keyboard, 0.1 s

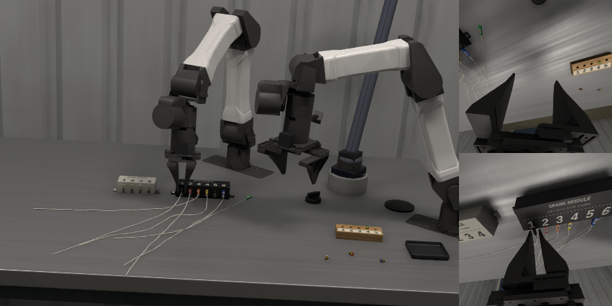R -75 668 1694, 1 96 -26, 100 -1 0, 13. L 190 585 1604, -5 100 0, 82 4 -56, 75. Camera 699, 2 32 95, 100 -6 0

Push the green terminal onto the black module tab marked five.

R> d1 r5 z6 L> d8 r1 s6
